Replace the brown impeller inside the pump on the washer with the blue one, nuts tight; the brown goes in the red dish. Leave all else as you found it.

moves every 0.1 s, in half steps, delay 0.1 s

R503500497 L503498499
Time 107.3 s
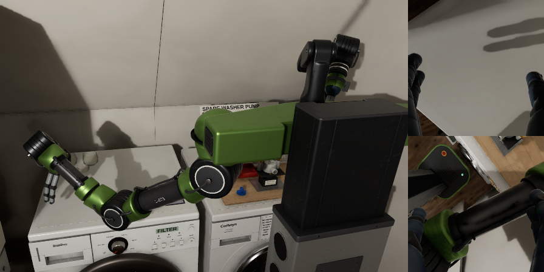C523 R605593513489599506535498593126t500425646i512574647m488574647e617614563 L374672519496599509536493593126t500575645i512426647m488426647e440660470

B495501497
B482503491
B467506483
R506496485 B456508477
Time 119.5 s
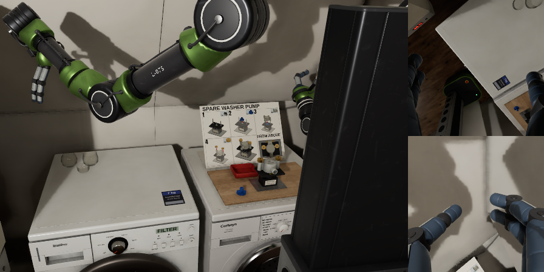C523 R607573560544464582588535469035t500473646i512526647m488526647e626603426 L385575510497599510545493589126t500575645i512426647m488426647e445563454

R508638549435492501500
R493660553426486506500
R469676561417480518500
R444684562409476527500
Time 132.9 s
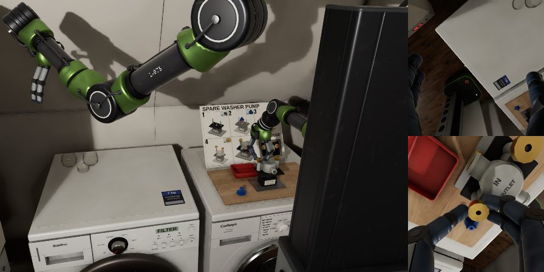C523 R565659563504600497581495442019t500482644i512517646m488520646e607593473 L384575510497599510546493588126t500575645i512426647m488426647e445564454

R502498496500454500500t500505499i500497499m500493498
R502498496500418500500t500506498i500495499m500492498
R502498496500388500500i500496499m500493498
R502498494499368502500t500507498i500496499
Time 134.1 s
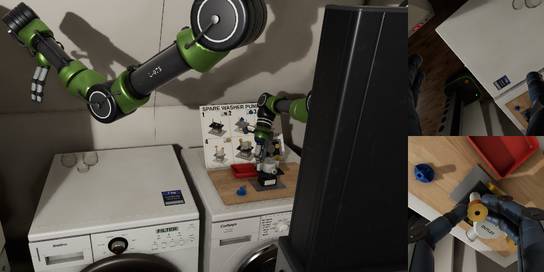C523 R565659561500600507525493597017t500482644i512515645m488518646e598573498 L384575510497599510546493588126t500575645i512426647m488426647e445564454

R509496493499352497500
R511496494499352497500
R511498494500352496500
R510498496500352496500
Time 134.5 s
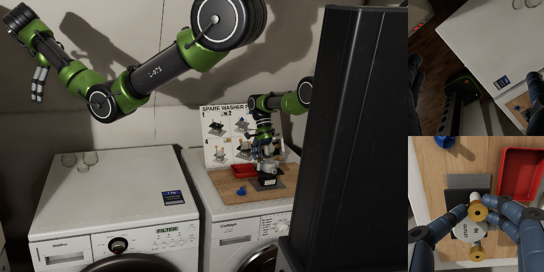C523 R566659561495600505447493585017t500482644i512515645m488518646e592568500 L384575510497599510546493588126t500575645i512426647m488426647e445564454

R510496497502354496500
R510498497502354496500
R509498499502354496500
R509498499502352496500
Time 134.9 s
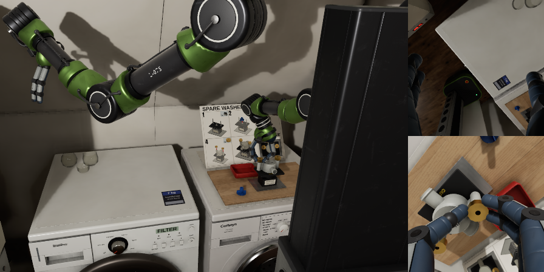C523 R566659561493600501403493522017t500483644i512516645m488518646e592578490 L385575510497599510546493588126t500575645i512426647m488426647e445564454

R508496501503352497500
R506498502503352497500
R506498502503352497500
R504498502503354497500
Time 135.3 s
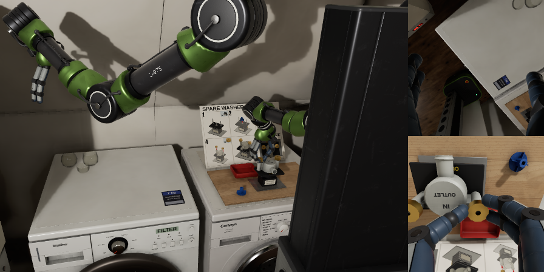C523 R567658562495600496417493444017t500483644i512516645m488518646e597587479 L384575510497599510546493588126t500575645i512426647m488426647e445564454

R504498502504358500500
R504496502504376500500
R504496502504400500500
R504498502504436502500
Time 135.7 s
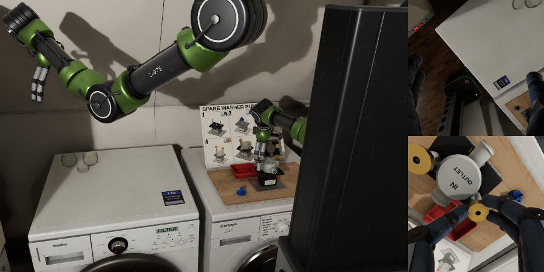C523 R567658562499600494473494404017t500483644i512515645m488519646e602593472 L384575510497599510546493588126t500575645i512426647m488426647e445564454

R502498501504466502500
hold
Rt500509497m500489497
Rt500507498i500496499m500490497
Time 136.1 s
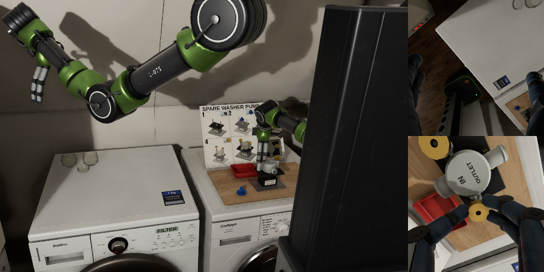C523 R567658562500600495487495401017t500483644i512516645m488519646e604594470 L384575510497599510546493588126t500575645i512426647m488426647e445564454

Rt500505498i500498499m500492497
Rt500504499m500494498
R503498499500502500500t500502500i500499500m500498500
R504498500500510500500t500499500i500501500m500501500
R505498498500530500500t500498500i500502500m500502500
R504498495499554502500t500497500i500503500m500503500
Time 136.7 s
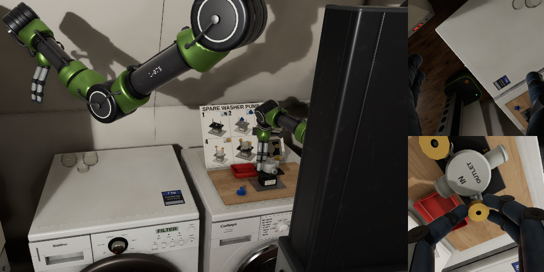C523 R567658562499600495484495401020t500482645i512517646m488521647e603594470 L384575510497599510546493588126t500575645i512426647m488426647e445564454

R505496493499590502500t500496500i500504500m500503500
R503496493500620500500t500494500i500506500m500505499
R503496493500642500500t500494501i500506501m500503500
R502496494501652498500
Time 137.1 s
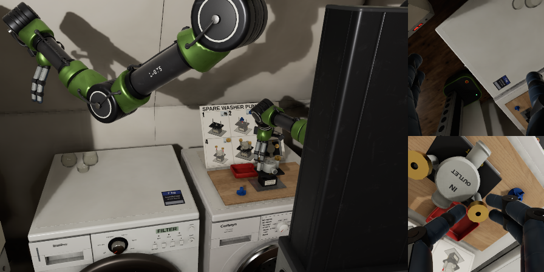C523 R567658561496600495440493421030t500477645i512522646m488525646e599590475 L385575510497599510546493588126t500575645i512426647m488426647e445564454

R502496494501656498500
R502496494499658497500
R503496493499658497500t500499500
R503494493496658498500
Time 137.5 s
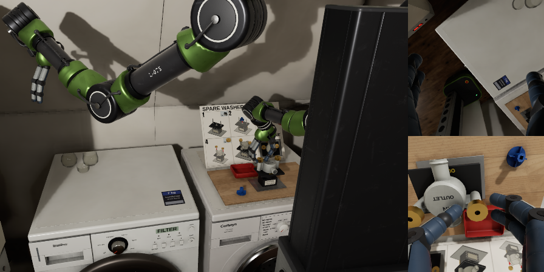C523 R566658561493600500400493493035t500474646i512525647m488526647e593581487 L384575510497599510546493588126t500575645i512426647m488426647e445564454

R503494493496658498500
R503494493496658498500
R501494492496658498500
R500496494497658501500
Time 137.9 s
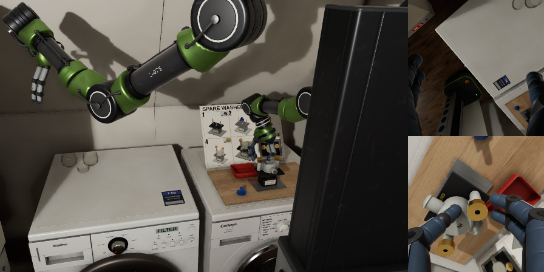C523 R566658561496600505430493571035t500473646i512525647m488526647e592570498 L384575510497599510546493588126t500575645i512426647m488426647e445564454

R498496495497658501500
R500496496497658503500
R500496496497658503500
R499496497498658504500
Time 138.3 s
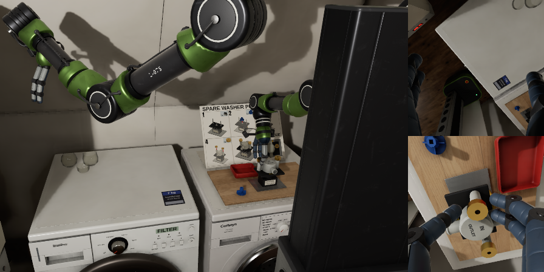C523 R566658561501600507509493599035t500473646i512525647m488526647e597573498 L384575510497599510546493588126t500575645i512426647m488426647e445564454

R498496499498660504500
R500498500500660504500
R499498502500660504500
R502498501500658504500
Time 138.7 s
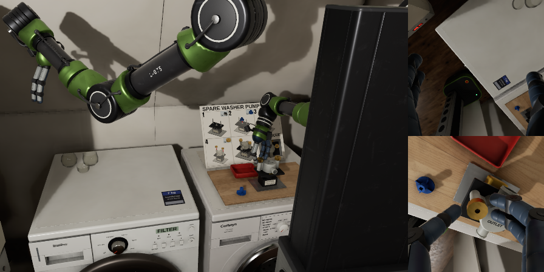C523 R566658561506600503581493558035t500473646i512525647m488526647e604584488 L385575510497599510546493588126t500575645i512426647m488426647e445564454

R501498503502658505500
R502500501502654505500
R501500503505634504500
R501500503505608504500
